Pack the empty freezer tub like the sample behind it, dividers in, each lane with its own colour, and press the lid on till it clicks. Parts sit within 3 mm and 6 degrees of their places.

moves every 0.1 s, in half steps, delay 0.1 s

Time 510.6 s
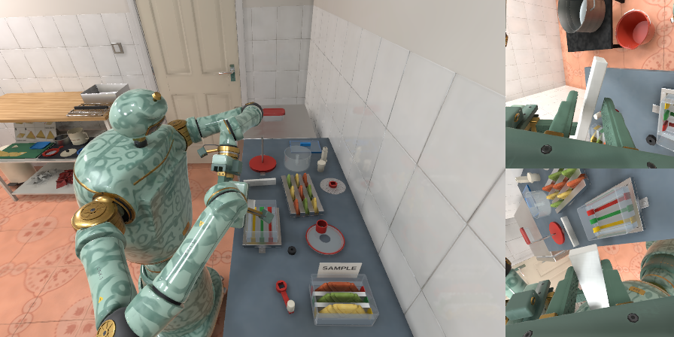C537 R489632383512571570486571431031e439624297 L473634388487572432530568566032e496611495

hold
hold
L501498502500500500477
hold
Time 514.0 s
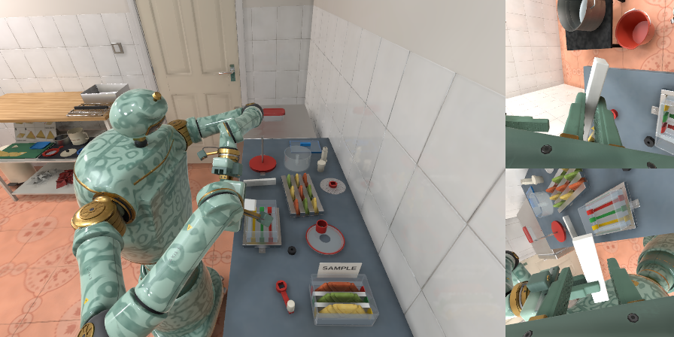C537 R488624370512571570486571431046e433620293 L474636388490573433524568570012e496611494

R505500401 L533534516516452515500
R505500383 L539538520519444519500
R505500377497500499500 L540540522522442520500
R504500375 L540542524522442520500
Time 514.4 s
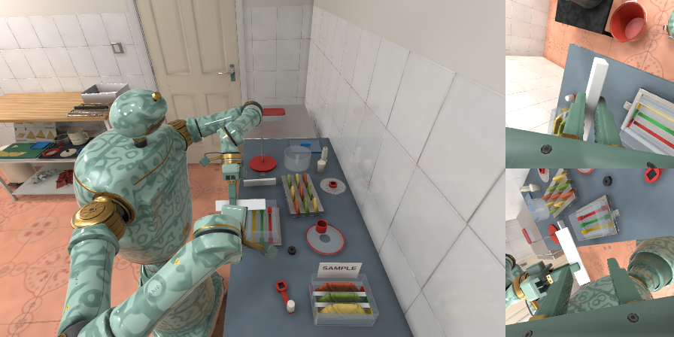C537 R489624350512570570486571431046e425620290 L481643391502580440493560580012e496609495

R504500375 L538542523520442520500
R505500383 L538540524520442520500
R505500396 L538540524522442520500
R503498425 L537540525522442520500
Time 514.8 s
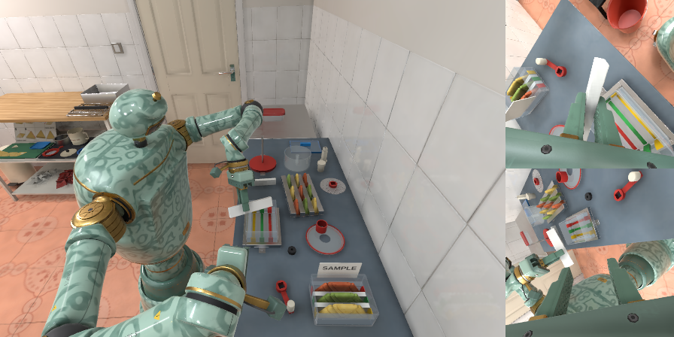C537 R489624322512570570486571431046e419618287 L490653397512590459446540574012e496607491

R500498453 L537540525521442518500
R501500480 L535540526519442519500
L535540526519442519500
R500500500 L532540525520444520500
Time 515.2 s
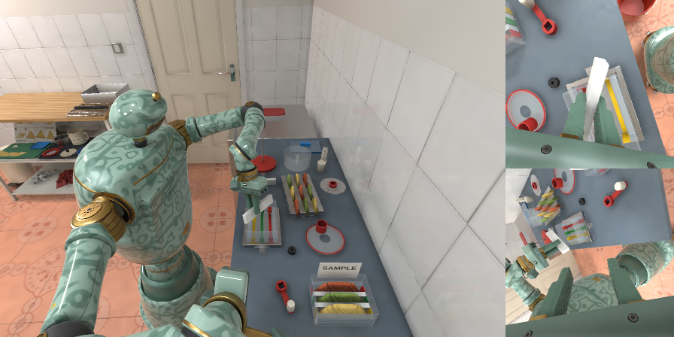C537 R490624316512570570486571431046e420617288 L497661401513596476418524552012e496607488

L532538525522444520500
L530534523519446519500
L526532520518452515500
R499498503 L518524515513464512500
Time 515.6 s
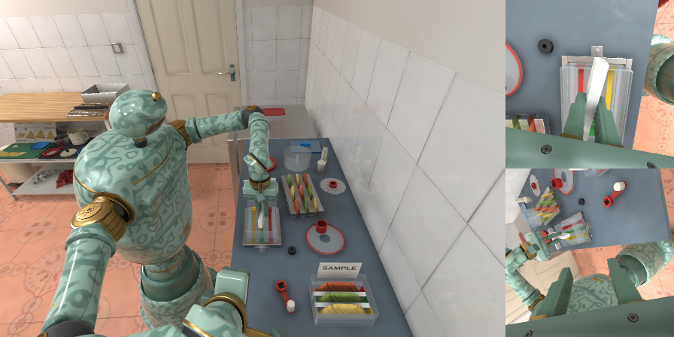C537 R490624316512571570486571431046e420617288 L504670407503600496401504514012e497610482

L512514509509478507500
L506504504503490503500
L501500502
hold
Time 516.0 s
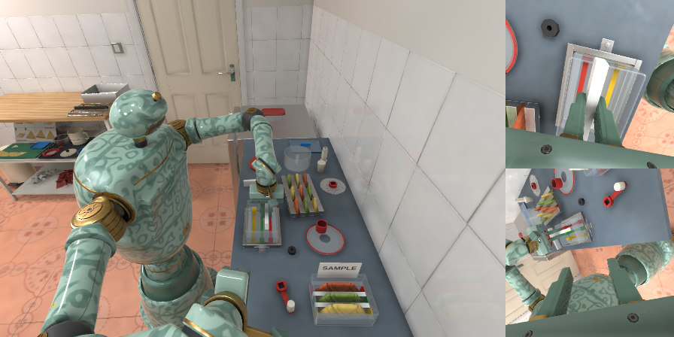C537 R490624316512571570486571431046e420617288 L506672408500600500400500503012e497611480

hold
L496502508
L497508514499500498500
L497512516
L498514511
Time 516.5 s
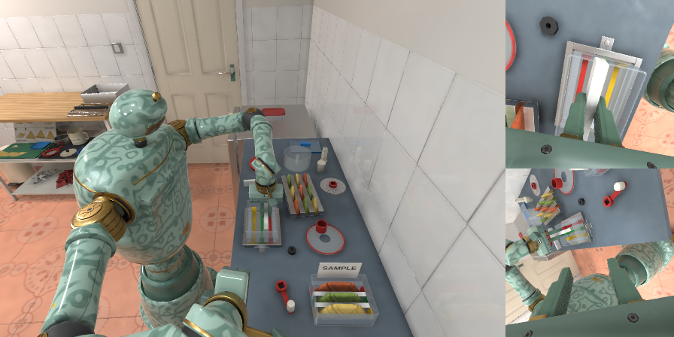C537 R490624316512571570486571431046e420617288 L506672409500600500400500503012e497611482

L498514505
L499514503
L498516501
L498520501
